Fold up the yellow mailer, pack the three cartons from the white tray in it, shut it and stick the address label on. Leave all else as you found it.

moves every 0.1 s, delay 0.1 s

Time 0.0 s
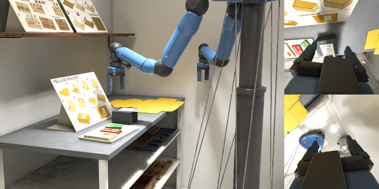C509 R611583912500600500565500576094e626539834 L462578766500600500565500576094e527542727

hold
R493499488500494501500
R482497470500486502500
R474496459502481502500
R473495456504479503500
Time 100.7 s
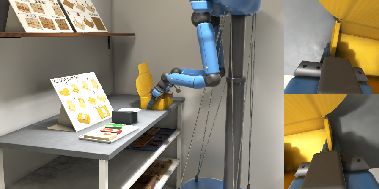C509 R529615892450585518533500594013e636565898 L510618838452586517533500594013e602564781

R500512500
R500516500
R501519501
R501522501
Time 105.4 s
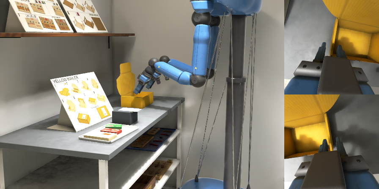C509 R511594906451586517533500594032e615566895 L491594845452586517533500594046e583566795

R526494535498500493500 L518496457495503487500
R526496537498500493500 L520498456495503486500
R526496536498500493500 L521498457494503487500
R522497530498500494500 L518499464495503489500
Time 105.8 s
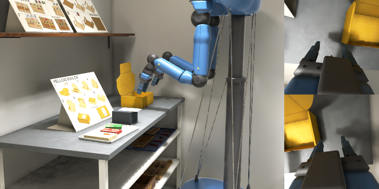C509 R521591919459590514533500595060e619566896 L497592828468594513537500593075e585566793

R517498523499500495500 L514499472496502491500
R509498513 L507500484498501494500
R502499505
hold
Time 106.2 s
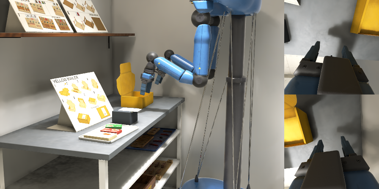C509 R528590929465593512532500595060e618566896 L503591816481598509540499592075e586566793

L500500500499500500500
hold
hold
hold
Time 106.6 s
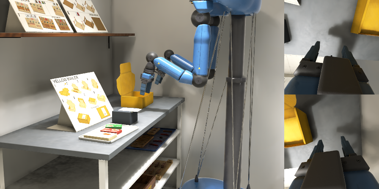C509 R528590930465593512533500595060e618566896 L503591816481598508540500592075e585566793

B500503500
B500509500
R500500499 B500515500
R500499497500500500500 B500521500
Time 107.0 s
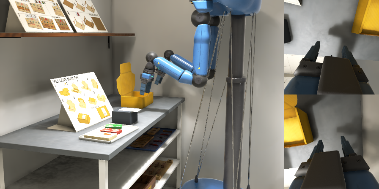C509 R528590928465593512533500595060e617566895 L503591815481598508540500592075e585566792

B500527500
L500500497 B500532500
B500537500
B500541500
